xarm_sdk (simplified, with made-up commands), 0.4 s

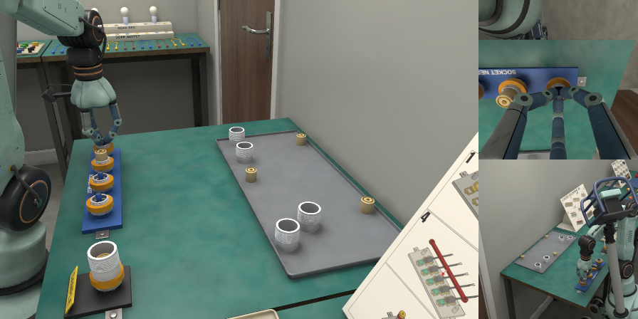R 146 210 59, 1 4 -100, 49 87 4, 5, tips 0 -9 146, 10 6 146, -9 5 146. Base. Camera 237 -691 444, 23 86 -46, 97 -26 0
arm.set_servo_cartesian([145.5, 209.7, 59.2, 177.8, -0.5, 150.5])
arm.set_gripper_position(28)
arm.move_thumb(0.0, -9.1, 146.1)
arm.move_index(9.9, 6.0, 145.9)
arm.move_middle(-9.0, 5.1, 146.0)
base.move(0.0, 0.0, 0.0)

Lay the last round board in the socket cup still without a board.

arm.set_servo_cartesian([145.6, 209.7, 62.2, 177.8, -0.5, 150.5])
arm.set_gripper_position(67)
arm.move_thumb(0.0, -13.7, 146.5)
arm.move_index(13.3, 8.2, 146.1)
arm.move_middle(-12.6, 7.4, 146.6)
base.move(-0.1, 0.1, 0.0)
